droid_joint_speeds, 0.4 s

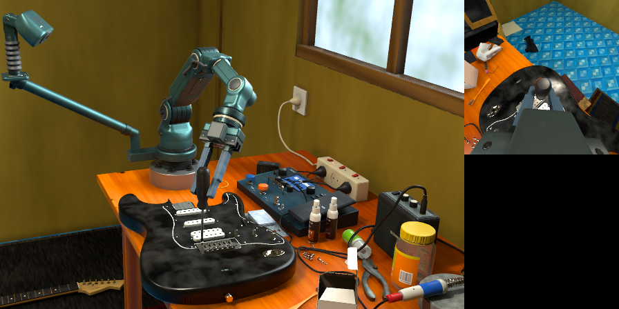R joints -8 38 74 -44 53 81, 456 -93 889, 43 -50 -75, -76 -65 0, 26. Camera 1474 -485 1359, -86 38 -34, 40 92 3

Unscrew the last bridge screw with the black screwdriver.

[0.33, -0.33, 0.48, 0.59, -0.85, -1.43, 1.00]
